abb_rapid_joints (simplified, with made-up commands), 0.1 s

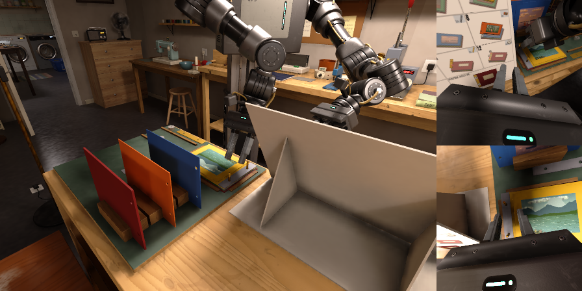R joints 92 11 -125 82 -72 -23 35, 632 -243 77, 39 -39 -83, -75 -66 -5, 34. L joints 56 5 -41 53 -60 -4 -162, 665 -67 135, 20 -86 -48, -98 -14 -15, 15. Torso joints 830. Base. Camera 1156 -391 413, -86 17 -48, 19 98 0
T_ROB_R: MoveAbsJ [92.0,11.1,-125.2,82.2,-71.8,-23.5,34.6], v10, fine, tool0;
T_ROB_R: g_MoveTo 33.7;
T_ROB_L: MoveAbsJ [55.8,5.0,-40.8,53.0,-59.6,-3.6,-161.8], v10, fine, tool0;
T_ROB_L: g_MoveTo 14.8;
Set_torso [830.0];
Set_base [0.0,0.0,0.0];

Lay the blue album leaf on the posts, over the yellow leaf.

T_ROB_R: MoveAbsJ [96.2,18.0,-127.6,94.5,-67.8,-30.3,30.2], v500, fine, tool0;
T_ROB_R: g_MoveTo 29.7;
T_ROB_L: MoveAbsJ [55.8,5.1,-40.7,53.2,-59.7,-3.8,-161.6], v10, fine, tool0;
Set_torso [828.6];
